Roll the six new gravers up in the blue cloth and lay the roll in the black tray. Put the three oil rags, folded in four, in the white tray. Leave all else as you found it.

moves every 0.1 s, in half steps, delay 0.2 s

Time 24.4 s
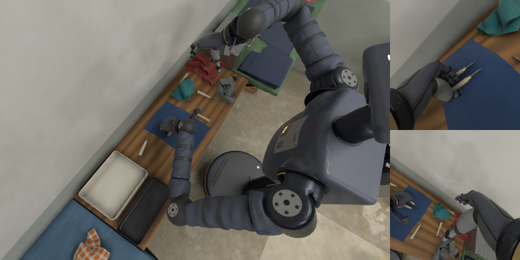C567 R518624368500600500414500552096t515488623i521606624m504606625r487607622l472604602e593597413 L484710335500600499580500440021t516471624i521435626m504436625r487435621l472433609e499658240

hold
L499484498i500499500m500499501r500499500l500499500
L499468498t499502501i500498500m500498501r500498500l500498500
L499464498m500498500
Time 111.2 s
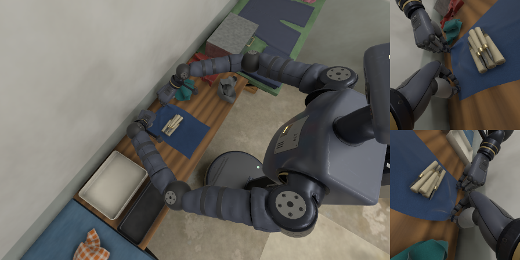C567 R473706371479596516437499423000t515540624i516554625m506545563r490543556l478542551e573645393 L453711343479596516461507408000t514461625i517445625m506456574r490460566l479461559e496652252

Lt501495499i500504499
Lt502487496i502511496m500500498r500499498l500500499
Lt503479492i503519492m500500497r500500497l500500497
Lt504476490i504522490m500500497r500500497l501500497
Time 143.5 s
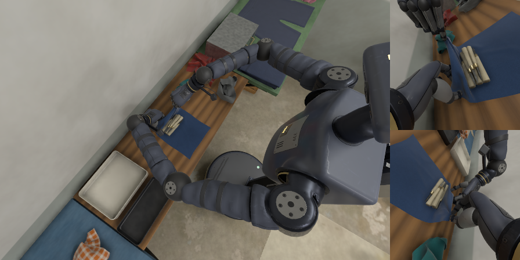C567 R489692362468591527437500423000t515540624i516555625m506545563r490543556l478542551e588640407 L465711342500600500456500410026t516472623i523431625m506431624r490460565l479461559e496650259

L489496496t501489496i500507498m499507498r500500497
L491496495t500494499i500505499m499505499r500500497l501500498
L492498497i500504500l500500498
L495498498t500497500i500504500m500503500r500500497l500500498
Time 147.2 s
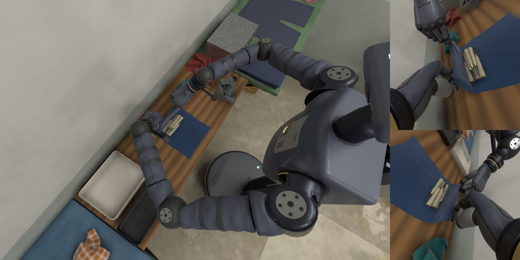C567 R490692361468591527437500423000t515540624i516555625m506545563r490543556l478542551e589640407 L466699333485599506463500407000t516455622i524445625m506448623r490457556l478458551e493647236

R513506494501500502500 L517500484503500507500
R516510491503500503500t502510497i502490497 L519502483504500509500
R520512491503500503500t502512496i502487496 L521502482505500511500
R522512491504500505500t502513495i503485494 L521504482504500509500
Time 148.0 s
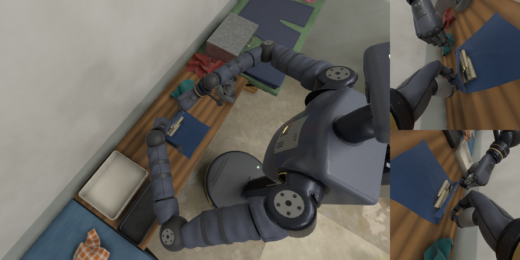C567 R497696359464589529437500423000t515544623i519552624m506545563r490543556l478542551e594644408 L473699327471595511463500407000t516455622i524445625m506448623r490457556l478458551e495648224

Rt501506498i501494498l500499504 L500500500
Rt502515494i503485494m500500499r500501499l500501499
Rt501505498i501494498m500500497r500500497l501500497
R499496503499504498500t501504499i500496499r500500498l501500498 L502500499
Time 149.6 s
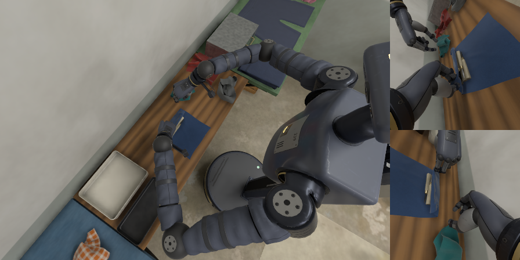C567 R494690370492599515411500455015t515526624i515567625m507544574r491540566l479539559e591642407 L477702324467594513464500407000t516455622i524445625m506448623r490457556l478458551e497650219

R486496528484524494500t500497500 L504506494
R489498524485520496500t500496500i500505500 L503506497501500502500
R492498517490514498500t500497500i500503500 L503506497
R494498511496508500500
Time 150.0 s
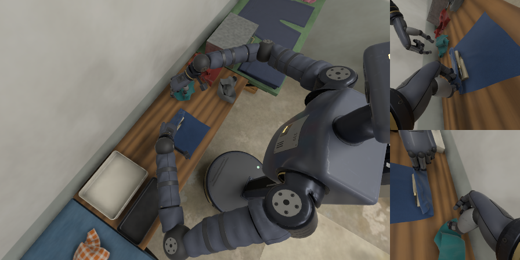C567 R491690375499600503404500472022t515522624i515573626m507544574r491540566l479539559e590642407 L478704323465593513464500407000t516455622i524445625m506448623r490457556l478458551e498650218

R498498505497504499500
R500500500
hold
hold
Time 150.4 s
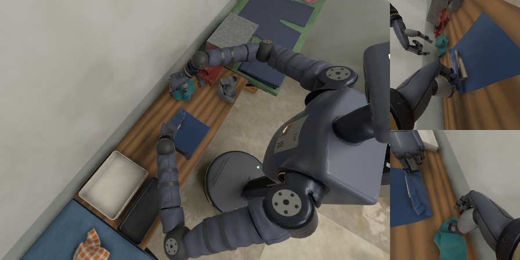C567 R490690377500600500403500476025t515520624i515575626m507544574r491540566l479539559e589642406 L478704323465593513464500407000t516455622i524445625m506448623r490457556l478458551e498650218

hold
hold
Rt500496501i500505501m499500506r499500502
Rt500486502i502514502m499505524r499499515l501498506
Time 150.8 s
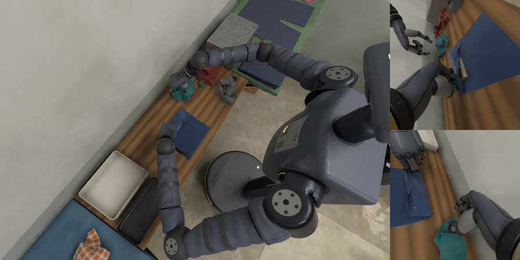C567 R490690377500600500403500476025t515520624i515575626m507544574r491540566l479539559e589642406 L478704323465593513464500407000t516455622i524445625m506448623r490457556l478458551e498650218

Rt500476501i502521501m497528544r497515543l500502529
Rt500474498i505522498m497551543r497548553l496527547
Rt500482497i505517497m497553526r496560539l493557538
Rm502533507r500548513l492559514
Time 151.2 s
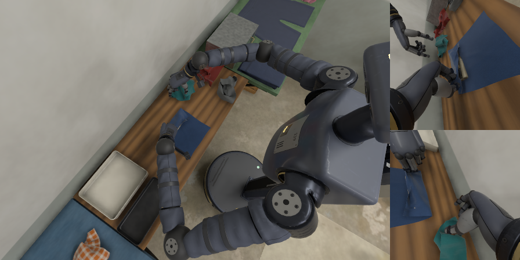C567 R490690377500600500403500476071t515497625i518597627m502568618r488554610l479541590e589642406 L478704323465593513464500407000t516455622i524445625m506448623r490457556l478458551e498650218

Rm501517500r501525499l497536497
Rr501512498l499517494
hold
Lt500494497i499504498m500501499r500501502l501501502
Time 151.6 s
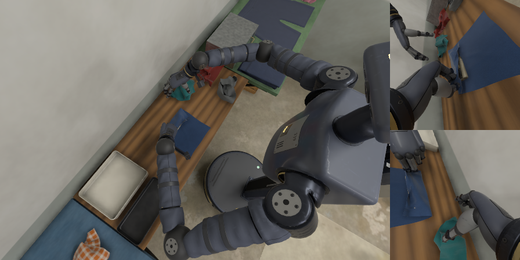C567 R490690377500600500403500476096t515488623i521604625m504605626r487604622l472601604e589642406 L478704323465593513464500407000t516455622i524445625m506448623r490457556l478458551e498650218

Lt499508501i500495500m500492501r500502506l501501503
Lt499516502i500490500m500487502l501502505
Lt499518503i500490501m501487502
Lt499511502r500500502
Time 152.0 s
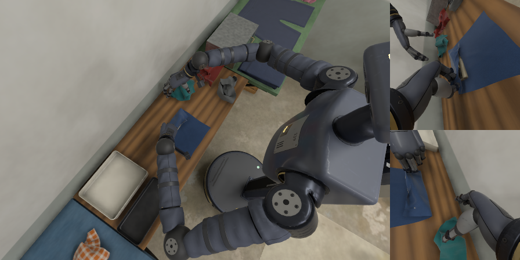C567 R490690377500600500403500476096t515488623i521604625m503606626r487607622l472602603e589642406 L478704323465593513464500407005t515461623i524441625m506441624r490459561l479460554e498650218

Lm500498500r500500502l500500502
Lr500500502
Lr500500502l500500502
Ll500500502
Lr500501501
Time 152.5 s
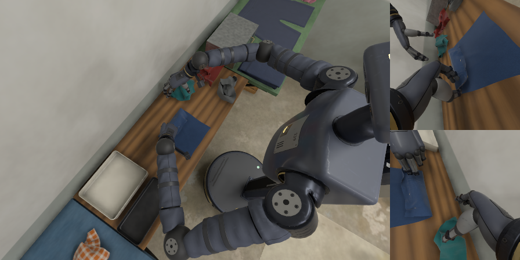C567 R490690377500600500403500476096t515488623i521604625m503606626r487607622l472602603e589642406 L478704323465593513464500407023t515472625i524434626m506435625r490459565l478460558e498650218

Lr500501501
Ll501500501
L502500499m500499500
L507500495500498500500
L511498491t500501500i500499500
L514496487499498498500m500499500
L518496486498496496500t500502500i500498500m500498500
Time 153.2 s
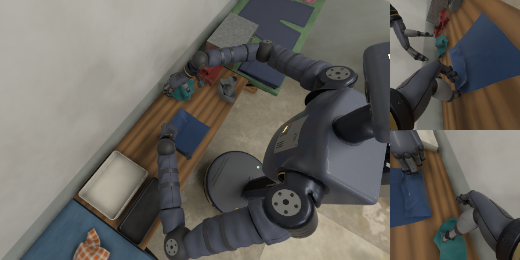C567 R490690377500600500403500476096t515488623i521604625m503606626r487607622l472602603e589642406 L479704322465593513464500407024t515472625i524434626m506434625r490460566l479460559e499650216

L519494483499494494500
L517490480499494492500t501503500i500497500m500497500
L513484475499492487500m500498500
L511478469501488482500t500503500i500497500m500497500
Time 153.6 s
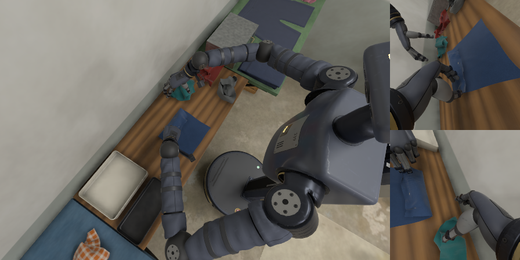C567 R490690377500600500403500476096t515488623i521604625m503606626r487607622l472602603e589642406 L483703318469594511468501405028t515475625i524432626m506431625r490460566l479460559e500650213

L510474463504486479500
L509476459506486478500t500502500i500498500m500498500
L509480455507484482500
L511484450508482483500t500502500i500498500m500499500
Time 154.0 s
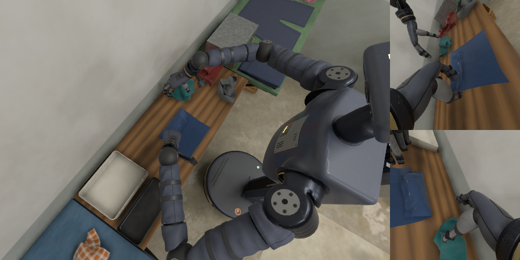C567 R490690377500600500403500476096t515488623i521604625m503606626r487607622l472602603e589642406 L486697310482598511478507403034t515477625i524429626m506429625r490460566l479460559e502645204

L513488444513478484500
L514490437516474487500m500499500
L515490433517472488500
L515492433517474488500t500501500i500499500m500499500
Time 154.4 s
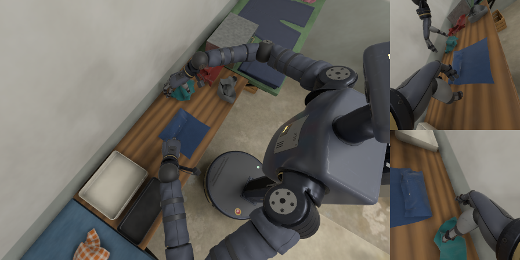C567 R490690377500600500403500476096t515488623i521604625m503606626r487607622l472602603e589642406 L489694298491598519496518402037t515479625i524427626m506427625r490460566l479460559e509638189

L513492438518476490500m500499500
L509494446517478493500t500501500m500499500
L508496457512482497500m500499500
L507498471508488499500
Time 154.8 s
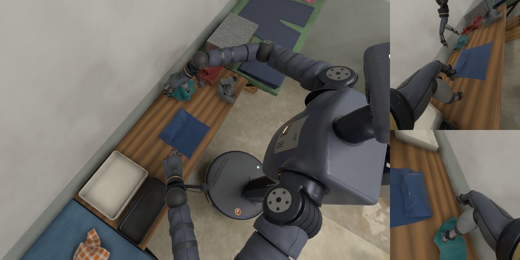C567 R490690376500600500403500476096t515488623i521604625m503606626r487607622l472602603e589642406 L492693285493595530517531406039t515480625i524426626m506426625r490460566l479460559e518624177

L505500487504494498500
hold
L500500500
L500500500500500500500
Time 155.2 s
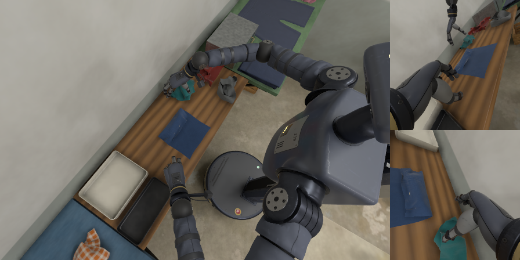C567 R490690377500600500403500476096t515488623i521604625m503606626r487607622l472602603e589642406 L493692281492594533522534409039t515480625i524426626m506426625r490460566l479460559e520619175

hold
R500500496501502502500t501501500i499500500r500499500
R497500482501510502500i500501500m501499500
R495502467500518500500t500502501i500499500m501498500r500498500l500501500
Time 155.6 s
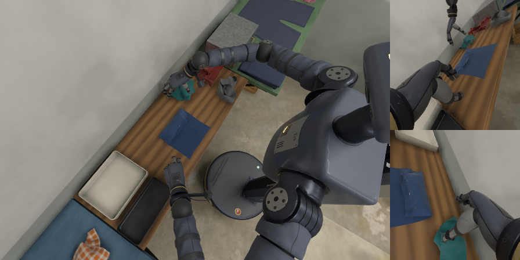C567 R490690376500600500403500477096t515488623i521604625m503606626r487607622l472602603e589642406 L493692281492594533522534409039t515480625i524426626m506426625r490460566l479460559e520619175

R493504453500524500500m500498500
R493506444500530500500t500502501m500497500r500497499l500499500e474510481
R491506439500532500500
R489508435500534500500t500502501i500502499m500498500r500498500l500499501
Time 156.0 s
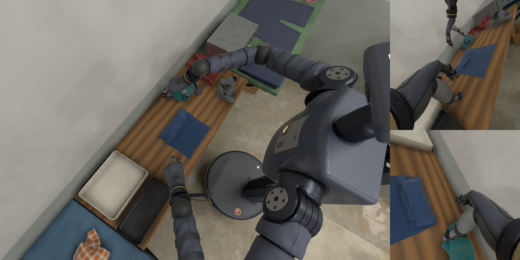C567 R489691367500600500400500495096t515490624i521599626m504604626r487604622l472602603e586645403 L493692281492594533522534409039t515480625i524426626m506426625r490460566l479460559e520619175

R491510434500534500500t500506501i500503499m500501500r500499500
R491510439500534500500t500502500i500502499m500498500r500498500
R493512444500532500500t500504501i500504499m500499500l500498501
R494512450500528500500t500509502i501500500m500496500r500498500l500497501
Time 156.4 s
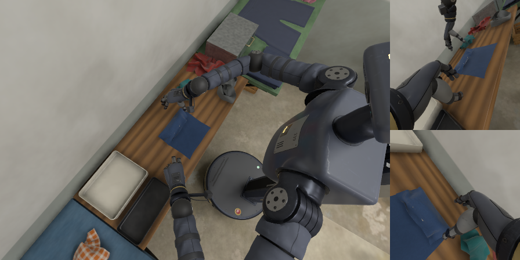C567 R486693352500600500402500521090t515495625i521597627m504602626r487601622l472602604e577650394 L493692281492594533522534409039t515480625i524426626m506426625r490460566l479460559e520619174

R495514459500522500500t500501500i500502499l500498501
R497516468500518500500t500498499i500500499
R498520481500514500500t500498500i500502500
R500526489500510500500t500509501i500497501m500497500
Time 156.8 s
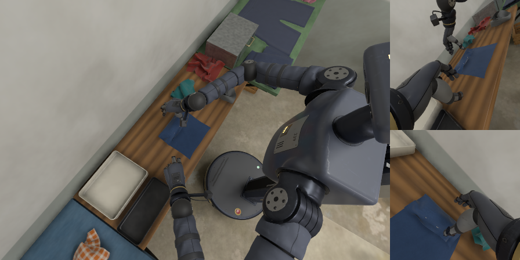C567 R485696343500600500408500538086t515498625i521598626m504599626r487600621l472599605e572654385 L493692281492594533522534409039t515480625i524426626m506426625r490460566l479460559e520619175

R501536491500508500500t500502500i500499500m500499500
R501540491500506500500t500506500i500496500m500498500e498512486
R501542493500506500500t500509500i500495500m500498500e499510487
R499540494t500494499i500502499m500501500
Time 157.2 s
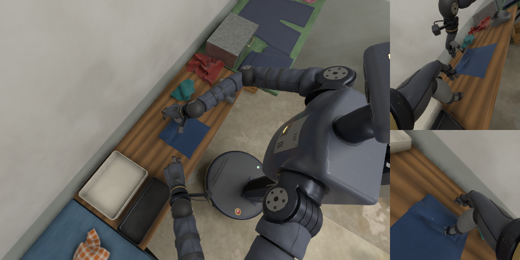C567 R485703341500600500410500545080t515502626i521596626m504597626r487599621l472599605e571657381 L493692281492594533522534409039t515480625i524426626m506426625r490460566l479460559e520619175

R500532496500502500500m500502500
R501522497500502500500
R502512499
hold
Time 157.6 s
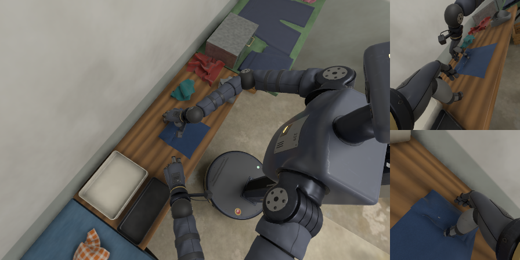C567 R485710340500600500412500547086t515497625i521598625m504598626r487599621l472599605e571660379 L493692281492594533522534409039t515480625i524426626m506426625r490460566l479460559e520619175

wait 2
Rt500501500i500499500r500497500l500498501
Rt500504501i500497501m500499500
Rt500502500i500498500m500498500l500499500
Rt500502500i500498500m500499500r500495500l500496502
Rt500503500i500498500
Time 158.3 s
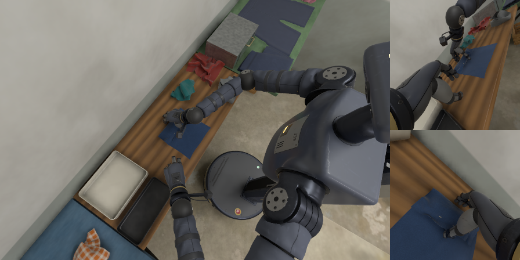C567 R486711340500600500412500547084t515498625i521596626m504598626r488597621l472597606e572660379 L493692281492594533522534409039t515480625i524426626m506426625r490460566l479460559e520619175

Rt500498500i500501500r500499500l500499500
R500500500t500502500i500498500m500498500r500498500l501497501
Rt500501499m500496500r500501500l500501500
Rt500501500i500499500m500499500r500498500l500501500
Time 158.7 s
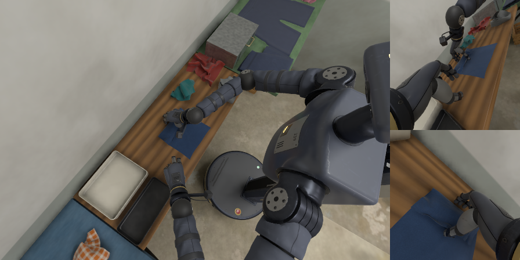C567 R486711340500600500412500547083t515499625i521595626m504597626r488593621l472593608e572660379 L493692281492594533522534409039t515480625i524426626m506426625r490460566l479460559e520619175

Rt500504500i500498500m500499500r500497500l499500500
Rt500501500i500499500r500496500l500498501
R502500499t500505500i500498500m500498500
Rt500498500i500501500m500499500
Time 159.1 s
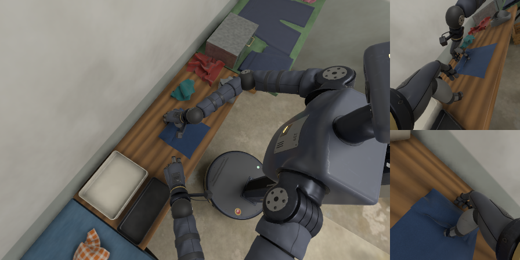C567 R485711340500600500412500547076t515503625i521592626m504594626r488590621l472591608e572660379 L493692281492594533522534409039t515480625i524426626m506426625r490460566l479460559e520619175

Rt500503500i500497500m500498500r500499500l500499500
Rt500500499i500498500m500497500r500502500l500502499
Rt500503500i500499500m500499500r500499500l500499500
Rt500498500r500501500l500502500
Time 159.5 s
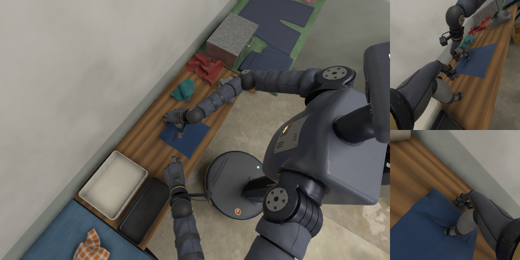C567 R486711340500600500412500547073t515504625i521591626m504593626r488589621l473590609e572660379 L493692281492594533522534409039t515480625i524426626m506426625r490460566l479460559e520619175

Rt500499500m500499500r500501500
Rt500501500i500497500m500496500r500499500l500500501
Rt500504500i500499500m500499500r500497500l500497501
R502500499t500502500i500498500m500498500r500498500l500498501
Rt500503500r500496500l500497500
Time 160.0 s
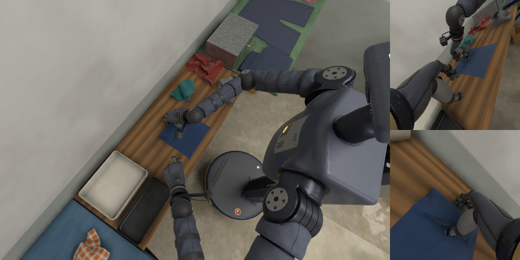C567 R486711340500600500412500547069t515505625i521589626m504589626r488589621l472590609e572660379 L493692281492594533522534409039t515480625i524426626m506426625r490460566l479460559e520619175

Rt500504500i500498500m500498500l500498500
Rt500505500i500498500m500498500r500496500l500498500
Rt500504500i500497500m500497500l499500499
R502500499t500504500i500497500m500497500r500497500l499501498
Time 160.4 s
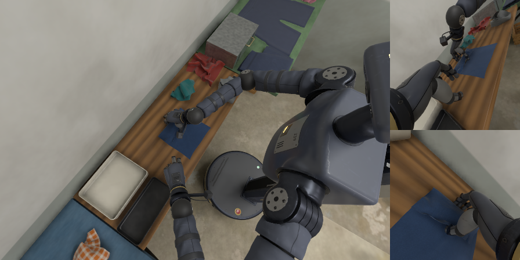C567 R486711340500600500412500547063t515510625i521588626m504588626r488584621l473582611e572660379 L493692281492594533522534409039t515480625i524426626m506426625r490460566l479460559e520619175

Rt500503500i500496500m500497500r500497500l499501498
R502500499t500503500i500496500m500496500r500496500l500499498
Rt500503500i500496500l500498499
Rt500504500m500496500r500497500l500497500
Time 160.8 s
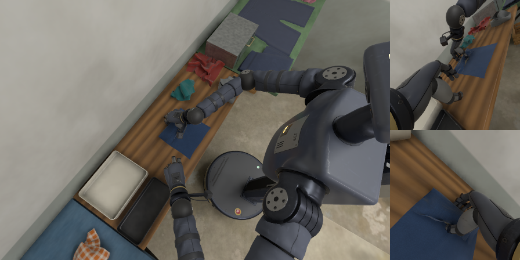C567 R486711339500600500412500547057t515513625i521584626m504584626r488581621l473582609e572660379 L493692281492594533522534409039t515480625i524426626m506426625r490460566l479460559e520619175

Rt500504499i500497499r500497500
R502500499t500504499i500497499m500497499r500497500l500498500
Rt500504500i500496500m500496500r500496500l500497500
Rt500504500m500496500l500497500
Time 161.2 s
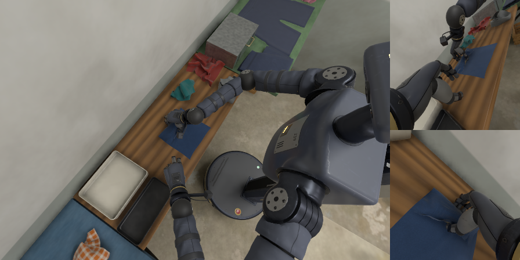C567 R486711339500600500412500547050t515516624i521581625m504581625r488577622l473579609e572660379 L493692281492594533522534409039t515480625i524426626m506426625r490460566l479460559e520619175

Rt500504500i500497500r500497500l500497500
Rt500504500i500496500m500497500r500497500l500497500
Rl500497500
Rt500502500m500498500r500498500
